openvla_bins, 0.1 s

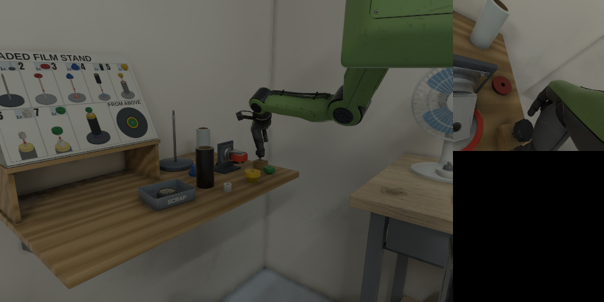R 126 -2 1184, 17 95 26, -8 -25 97, 35, tips 15 12 124, 15 81 126, 6 43 74, -10 40 67. Base. Camera 1257, 0 -97 -25

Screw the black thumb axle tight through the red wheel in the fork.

128 128 128 128 128 128 75 128 128 128 128 127 128 128 128 128 128 128 128 128 128 128
